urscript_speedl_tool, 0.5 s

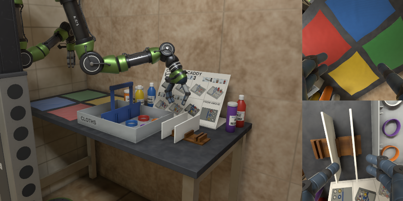R 125 322 1164, 0 100 0, -77 0 63, 49, tips 0 -33 145, 12 33 147, -12 32 147. L -518 217 1688, 0 100 0, -11 0 99, 92, tips 0 55 145, 12 -54 146, -12 -54 146. Base. Camera 489, 0 26 96, 100 0 0

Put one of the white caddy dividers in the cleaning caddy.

speedl(in_tool([0.000, 0.075, 0.000, 0.00, 0.00, 0.00]), a=5) # right
rq_move(155) # right
set_thumb([0.000, 0.000, 0.000]) # right
set_index([0.000, 0.000, 0.000]) # right
set_middle([0.000, 0.000, 0.000]) # right
speedl(in_tool([0.000, 0.000, 0.000, 0.00, 0.00, 0.00]), a=5) # left
rq_move(68) # left
set_thumb([0.000, 0.000, 0.000]) # left
set_index([0.000, 0.000, 0.000]) # left
set_middle([0.000, 0.000, 0.000]) # left
set_base([0.000, -0.076, 0.002])
